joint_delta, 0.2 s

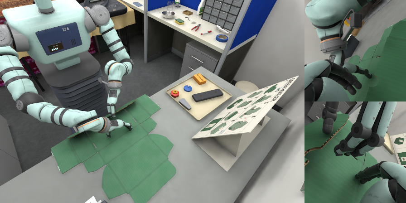R joints 64 15 -27 58 90 -88 -22, 598 -11 833, 1 2 -100, 21 98 2, 81, tips 14 -8 103, 18 89 104, 3 91 105. L joints 38 14 -24 110 50 -89 33, 520 14 882, 21 -16 -97, -76 60 -26, 27, tips 12 -21 104, 18 -60 105, 4 -61 106. Torso joints 213. Base. Camera 969 -150 1484, -49 44 -75, 65 76 3

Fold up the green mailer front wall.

R501495496483497501494500t500503500i500500500m501499502 L482501503545511473525514t498508500i500493500m500493500 B500500500
